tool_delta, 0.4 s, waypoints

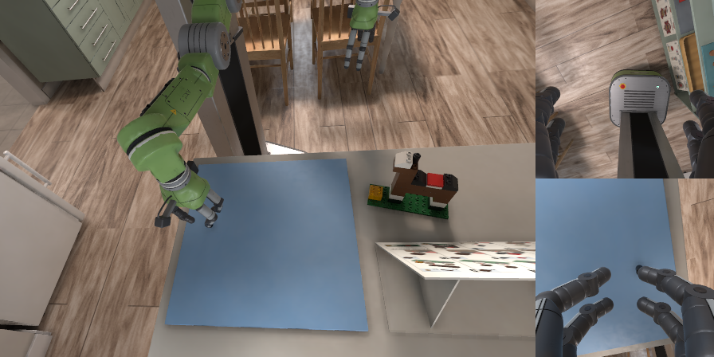R -226 574 299, 1 100 0, -96 0 28, 27, tips 18 -21 147, 18 21 147, -18 21 146, -18 -21 147. L 220 578 848, 0 100 0, -42 0 -91, 126, tips 18 74 147, 18 -74 147, -18 -74 147, -18 74 147. Base. Camera 1565, -11 83 55, 99 13 0

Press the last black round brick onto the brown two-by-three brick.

R498527556499500489501t500500500i500500500m500500499r500501499 L501499500 B501500500
